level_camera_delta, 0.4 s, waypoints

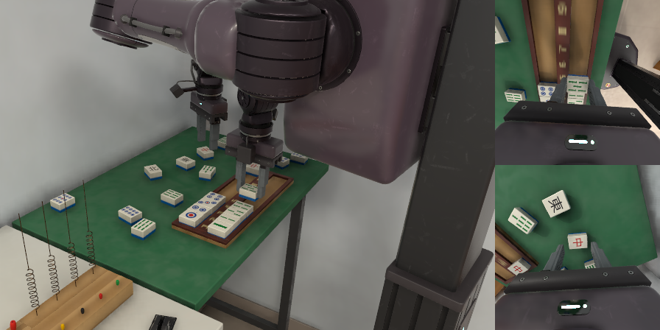R -71 521 1187, 0 100 0, -56 0 83, 52. L 40 513 930, 0 100 0, 88 0 -48, 39. Base. Camera 568, 3 44 90, 100 -6 0

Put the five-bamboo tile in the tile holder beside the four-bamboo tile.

R500500499 L498500500500500500491 B500500500
